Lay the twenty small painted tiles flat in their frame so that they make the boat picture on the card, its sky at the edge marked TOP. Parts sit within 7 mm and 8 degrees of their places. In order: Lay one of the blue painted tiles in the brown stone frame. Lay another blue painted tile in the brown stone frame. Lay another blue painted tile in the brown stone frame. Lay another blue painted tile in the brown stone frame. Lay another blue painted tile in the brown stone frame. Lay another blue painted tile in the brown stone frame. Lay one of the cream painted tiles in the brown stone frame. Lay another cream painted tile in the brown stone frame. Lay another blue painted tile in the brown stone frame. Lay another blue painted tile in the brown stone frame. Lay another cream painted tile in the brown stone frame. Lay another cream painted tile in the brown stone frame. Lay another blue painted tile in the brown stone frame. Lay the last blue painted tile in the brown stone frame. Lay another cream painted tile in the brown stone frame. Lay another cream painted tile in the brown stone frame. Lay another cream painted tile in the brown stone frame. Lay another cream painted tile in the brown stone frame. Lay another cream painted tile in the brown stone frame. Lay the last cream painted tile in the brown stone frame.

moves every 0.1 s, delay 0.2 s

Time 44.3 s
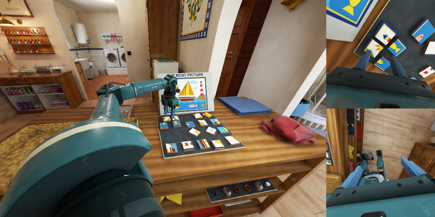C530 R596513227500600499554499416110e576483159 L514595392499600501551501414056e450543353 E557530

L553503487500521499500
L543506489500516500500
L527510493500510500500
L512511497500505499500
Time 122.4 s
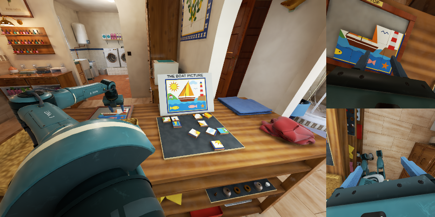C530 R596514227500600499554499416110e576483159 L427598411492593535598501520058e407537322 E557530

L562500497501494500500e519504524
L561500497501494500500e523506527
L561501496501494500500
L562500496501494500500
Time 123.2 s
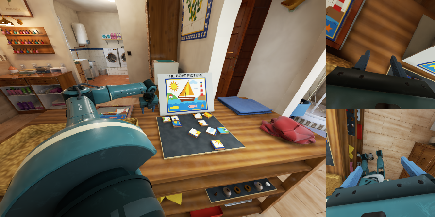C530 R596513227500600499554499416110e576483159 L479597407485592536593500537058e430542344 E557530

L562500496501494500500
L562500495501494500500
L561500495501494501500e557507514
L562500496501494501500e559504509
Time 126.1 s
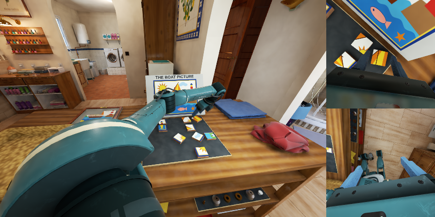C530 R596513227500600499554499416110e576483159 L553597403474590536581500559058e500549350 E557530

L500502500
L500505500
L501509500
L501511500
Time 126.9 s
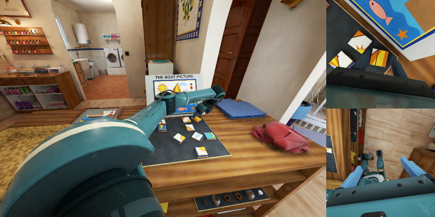C530 R596513227500600499554499416110e576483159 L554602402474590536581500559058e501551350 E557530

L500503500
hold
hold
L500500500500501500487
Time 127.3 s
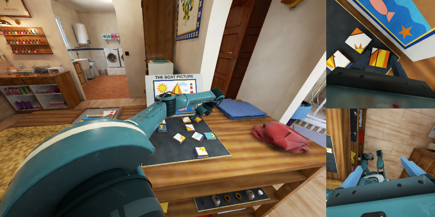C530 R596513227500600499554499416110e576483159 L554604403474590536581500559058e501552350 E557530

hold
L500500500
hold
hold
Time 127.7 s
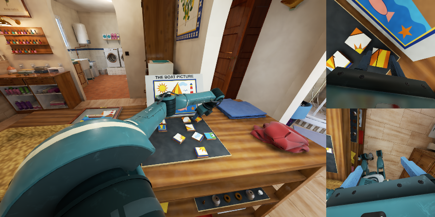C530 R596513227500600499554499416110e576483159 L554604402475590536582500558049e501552350 E557530

L500500500500500500494
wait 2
L500495500
L499488500
L494476501
L486468502500501500500
L471463503500502500500
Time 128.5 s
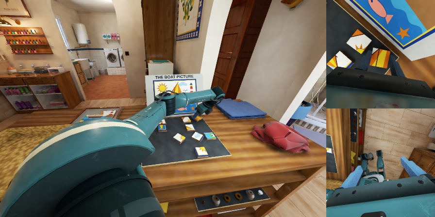C530 R596514227500600499554499416110e576483159 L553599402474590536582500558049e499550350 E557530

L457465505500504500500
L446471506500505500500
L441477507500505500500
L439483507500505500500
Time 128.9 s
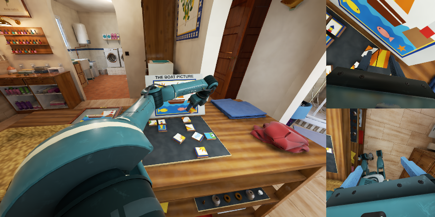C530 R596513227500600499554499416110e576483159 L537585404477590538585499553049e481545355 E557530

L438488507500505500500
L436494506500505501500
L436497506500506501500
L437499506499506500500
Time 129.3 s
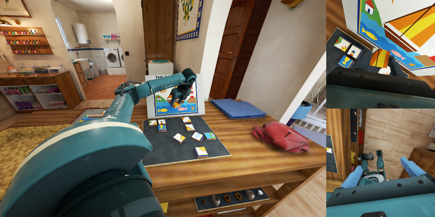C530 R596513227500600499554499416110e576483159 L511580407480589540588499547049e455544354 E557530

L437499507500505500500
L437499507500505500500
L437499506500506501500
L437499506500506500500
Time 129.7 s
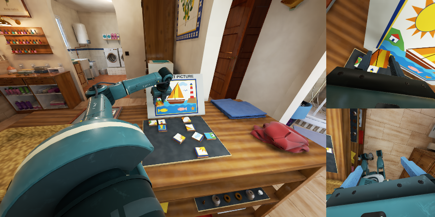C530 R596513227500600499554499416110e576483159 L484580409483590541592500539049e432542346 E557530

L437500506500505500500e463498471
L437500507500505500500e468501471
L438500506500506501500e472501471
L437500506500506501500e476501473
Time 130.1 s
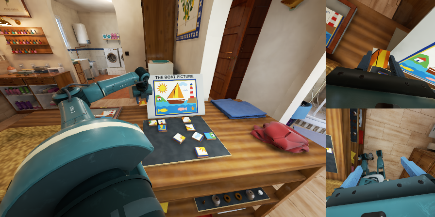C530 R596513227500600499554499416110e576483159 L458580412487590542595500531049e416541333 E557530

L438499506500505500500
L437499506500505500500
L438500506500506500500
L438502506500506500500
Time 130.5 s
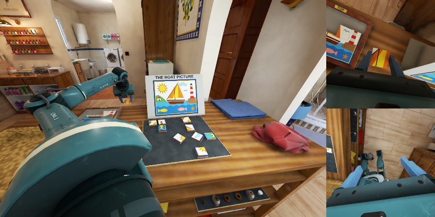C530 R596514227500600499554499416110e576483159 L431580415490590543597500523049e408541323 E557530

L438504506500506500500e494507490
L438509505501506501500
L441514506501506500500
L443521506500505500500
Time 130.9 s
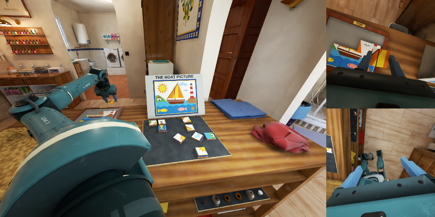C530 R596514227500600499554499416110e576483159 L405582417494590544599499515049e405543319 E557530

L449527505500505500500
L461531504
L475530503500502501500
L488524502
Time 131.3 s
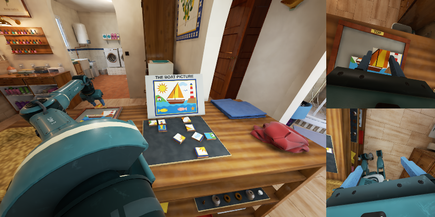C530 R596514227500600499554499416110e576483158 L383593419497590544600499509049e408546324 E557530

L496516501500501501500
L500508500
L500502500
hold
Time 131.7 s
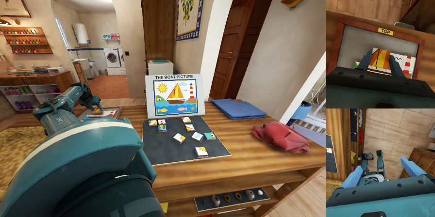C530 R596514227500600499554499416110e576483159 L380601420497590544600500507049e410549326 E557530

hold
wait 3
L501502500
L501503500
L501505501
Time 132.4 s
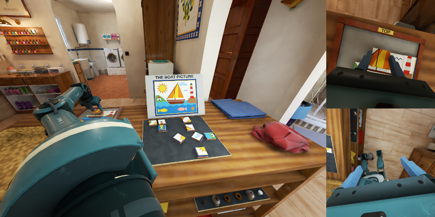C530 R596514227500600499554499416110e576483159 L380601420497590544600500507049e410549326 E557530

L501507501
L501507500
L500504500e501506501
L500502499
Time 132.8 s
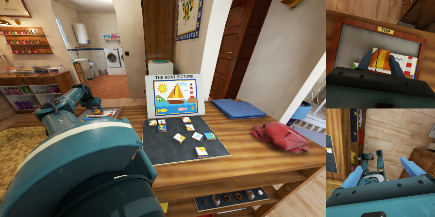C530 R596514227500600499554499416110e576483159 L380603420497590544600500507049e410550326 E557530

L502500499
hold
L501500499
L501500499
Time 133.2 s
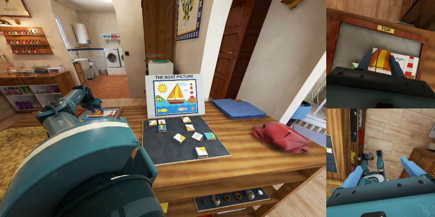C530 R596514227500600499554499416110e576483159 L381604420497590544600500507049e410551326 E557530

hold
hold
hold
hold
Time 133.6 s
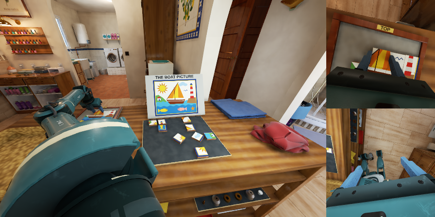C530 R596514227500600499554499416110e576483159 L381604419497590544600500507049e410551325 E557530

L500500500500500500510
L500500500500500500509
hold
hold
L500497500
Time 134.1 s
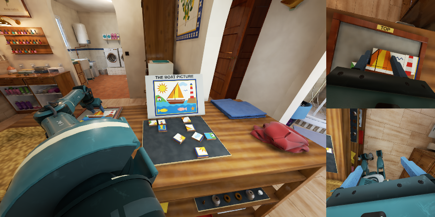C530 R596514227500600499554499416110e576483159 L381604419497590544600500507058e410551325 E557530

L500492500
L504482499500502500500
L509471498499505500500
L520463497499511500500
L535459496499518500500
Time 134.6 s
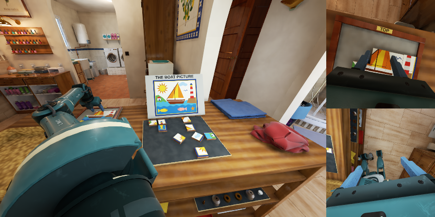C530 R596514227500600499554499416110e576483159 L382599419498590544600500505058e409548324 E557530

L547461495498525500500
L555466493498530501500
L561472493498533501500e503497504
L563477491497534501500e506500509
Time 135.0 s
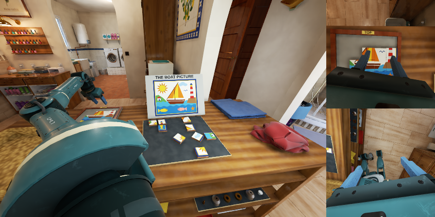C530 R596514227500600499554499416110e576483159 L397582417509591541597500477058e407543322 E557530

L565482491497535501500
L565487491498535501500
L565490491498536501500
L565493491498536502500
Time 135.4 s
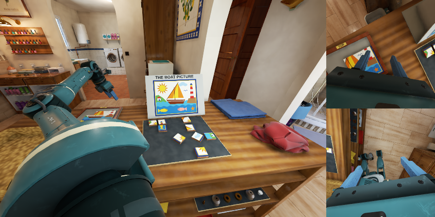C530 R596514227500600499554499416110e576483159 L424573414525592529575501433058e410543326 E557530

L564495491498535502500
L562498490499535502500
L562499490499535502500
L561500490500535503500
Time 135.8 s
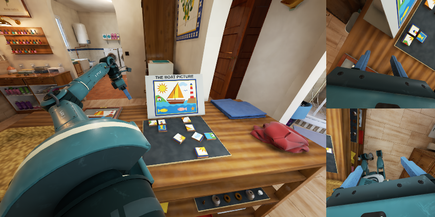C530 R596514227500600499554499416110e576483159 L451570410533594512532501405058e418541335 E557530

L561501491500534503500
L561502491500534502500
L560504491500534502500
L560507491501535502500
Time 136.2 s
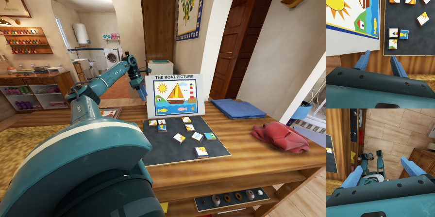C530 R596514227500600499554499416110e576483159 L477570406530595495481501402058e432541345 E557530

L560510491501535502500
Re500501500 L560513492501535502500e550499516
L559517493502534502500
L558521493502533501500
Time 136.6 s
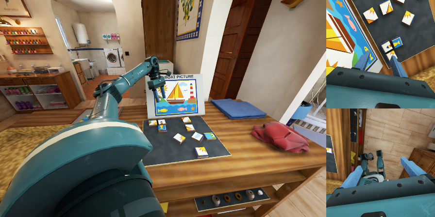C530 R596514227500600499554499416110e576483159 L502573402521596483435500424058e452542354 E557530

L555529493502532501500
L551535494502529501500
L541538495502524500500
L528538496502516500500
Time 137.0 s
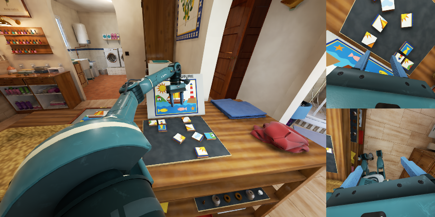C530 R596513227500600499554499416110e576483159 L526583399509597478407500463058e475543356 E557530

L515532499501509500500
L507523500
L502513500
hold
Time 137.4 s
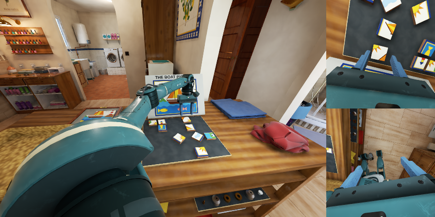C530 R596513227500600499554499416110e576483159 L537598398503598478401500483058e484548355 E557530

hold
hold
hold
hold
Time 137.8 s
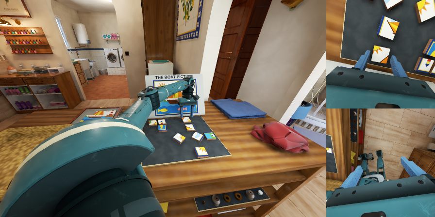C530 R596513227500600499554499416110e576483159 L537600398504598478401500483058e484549355 E557530

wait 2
L500502500
L500505500
L499508499501500499500
L499510499
L499509499501500500500
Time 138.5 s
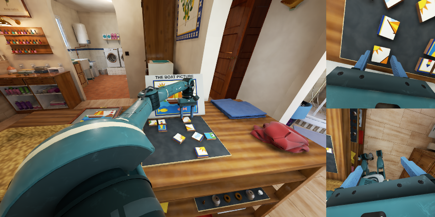C530 R596514227500600499554499416110e576483159 L537602398504598479401500483058e483549355 E557530

L500507500
hold
L500501500
hold
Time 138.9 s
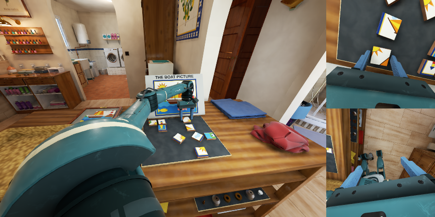C530 R596513227500600499554499416110e576483159 L536604398504598480401501483058e482550355 E557530

L501500500500500500487
hold
L500500500
hold
hold
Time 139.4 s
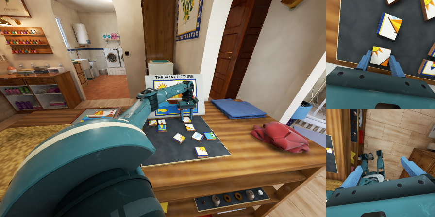C530 R596513227500600499554499416110e576483159 L537605398504598480401501483049e482551355 E557530

L500500500500500500494
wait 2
L500494500
L499487500
L497475501500498500500
L493465502500495500500
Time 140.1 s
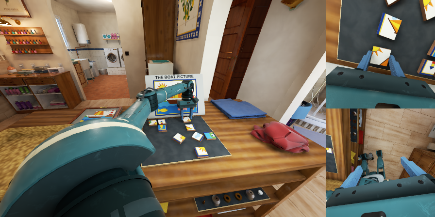C530 R596513227500600499554499416110e576483159 L536602397504598480401501483049e482550355 E557530

L484455503500489500500
L474450505500482500500
L464451508500475500500
L457456509499470500500
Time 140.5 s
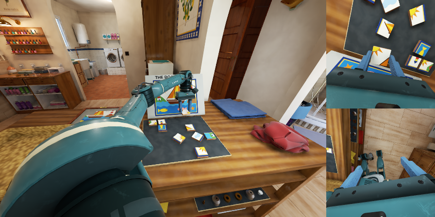C530 R596514227500600499554499416110e576483159 L530585399508598481405501468049e475543356 E557530

L453464510499467500500
L452471511500466500500
L452477511500465500500
L451481511500465500500
